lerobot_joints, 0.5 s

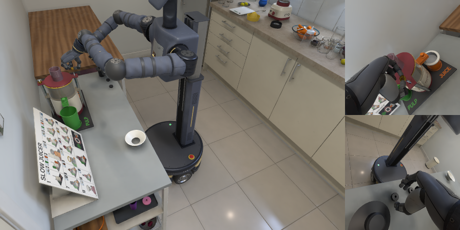R joints 71 74 -96 96 116 -83 -121, 355 -378 798, 0 0 -100, -71 71 1, 42, tips 15 18 124, 23 75 126, 6 75 125, -10 40 66, -21 39 59. L joints 95 0 -86 81 58 -79 70, 567 -142 1023, 4 -1 -100, -97 25 -4, 5, tips 17 -33 107, 18 -59 109, 6 -45 62, -10 -43 56, -22 -41 51. Torso joints 657. Base. Camera 560 1033 1718, -34 -63 -69, -90 44 4
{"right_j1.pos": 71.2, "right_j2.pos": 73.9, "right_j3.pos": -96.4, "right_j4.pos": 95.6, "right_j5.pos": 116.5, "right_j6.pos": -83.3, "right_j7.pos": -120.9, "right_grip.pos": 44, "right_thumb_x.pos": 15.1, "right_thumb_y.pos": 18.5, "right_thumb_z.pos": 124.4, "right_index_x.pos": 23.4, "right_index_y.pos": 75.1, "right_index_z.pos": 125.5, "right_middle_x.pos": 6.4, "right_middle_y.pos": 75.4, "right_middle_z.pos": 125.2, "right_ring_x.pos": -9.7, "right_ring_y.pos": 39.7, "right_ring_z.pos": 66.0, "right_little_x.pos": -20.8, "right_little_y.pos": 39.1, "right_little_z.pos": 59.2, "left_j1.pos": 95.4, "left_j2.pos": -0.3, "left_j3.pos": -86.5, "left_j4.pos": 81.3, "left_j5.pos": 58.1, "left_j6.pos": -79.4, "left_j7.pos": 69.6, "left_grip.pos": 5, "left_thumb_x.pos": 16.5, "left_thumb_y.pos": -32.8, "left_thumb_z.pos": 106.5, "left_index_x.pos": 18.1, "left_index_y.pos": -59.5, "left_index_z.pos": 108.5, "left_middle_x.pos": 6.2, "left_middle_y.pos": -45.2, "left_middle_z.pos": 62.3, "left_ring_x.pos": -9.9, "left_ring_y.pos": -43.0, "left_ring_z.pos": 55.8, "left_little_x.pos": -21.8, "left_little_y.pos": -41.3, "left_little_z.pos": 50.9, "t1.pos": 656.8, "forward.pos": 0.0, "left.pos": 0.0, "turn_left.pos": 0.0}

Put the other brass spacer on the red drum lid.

{"right_j1.pos": 71.2, "right_j2.pos": 73.9, "right_j3.pos": -96.4, "right_j4.pos": 95.6, "right_j5.pos": 116.5, "right_j6.pos": -83.3, "right_j7.pos": -120.9, "right_grip.pos": 44, "right_thumb_x.pos": 15.2, "right_thumb_y.pos": 17.9, "right_thumb_z.pos": 124.6, "right_index_x.pos": 23.4, "right_index_y.pos": 75.3, "right_index_z.pos": 125.6, "right_middle_x.pos": 6.4, "right_middle_y.pos": 75.6, "right_middle_z.pos": 125.3, "right_ring_x.pos": -9.7, "right_ring_y.pos": 39.7, "right_ring_z.pos": 65.9, "right_little_x.pos": -20.9, "right_little_y.pos": 38.9, "right_little_z.pos": 58.5, "left_j1.pos": 94.2, "left_j2.pos": 0.0, "left_j3.pos": -87.0, "left_j4.pos": 81.6, "left_j5.pos": 57.3, "left_j6.pos": -78.6, "left_j7.pos": 70.1, "left_grip.pos": 0, "left_thumb_x.pos": 18.1, "left_thumb_y.pos": -50.6, "left_thumb_z.pos": 96.5, "left_index_x.pos": 22.4, "left_index_y.pos": -40.3, "left_index_z.pos": 95.7, "left_middle_x.pos": 6.3, "left_middle_y.pos": -44.5, "left_middle_z.pos": 63.0, "left_ring_x.pos": -10.0, "left_ring_y.pos": -43.3, "left_ring_z.pos": 55.6, "left_little_x.pos": -21.4, "left_little_y.pos": -41.3, "left_little_z.pos": 50.9, "t1.pos": 656.8, "forward.pos": 0.0, "left.pos": 0.0, "turn_left.pos": 0.0}
